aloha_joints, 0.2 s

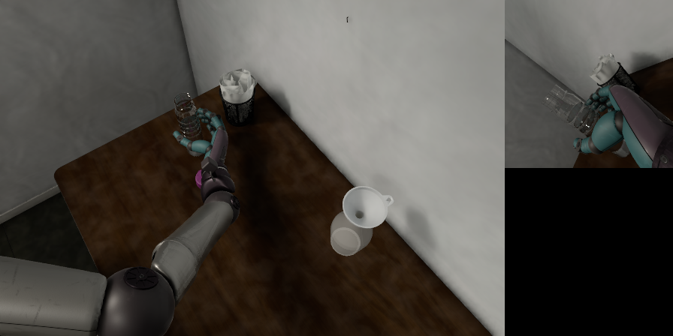R joints 36 111 51 65 43 49 -64, 580 193 114, -26 96 -6, 97 26 1, 67, tips 15 6 124, 21 88 125, 4 87 125, -12 89 122, -28 90 109. Torso joints 764. Camera 408 -361 851, 26 43 -86, 83 -56 -3
[0.636, 1.932, 0.884, 1.137, 0.755, 0.850, -1.121, 0.70, 0.015, 0.006, 0.124, 0.021, 0.088, 0.125, 0.004, 0.087, 0.125, -0.012, 0.089, 0.122, -0.028, 0.090, 0.109, 0.764]

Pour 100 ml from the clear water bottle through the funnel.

[0.609, 1.938, 0.890, 1.162, 0.798, 0.812, -1.166, 0.66, 0.015, 0.012, 0.124, 0.021, 0.083, 0.125, 0.004, 0.085, 0.125, -0.012, 0.086, 0.122, -0.028, 0.088, 0.110, 0.763]
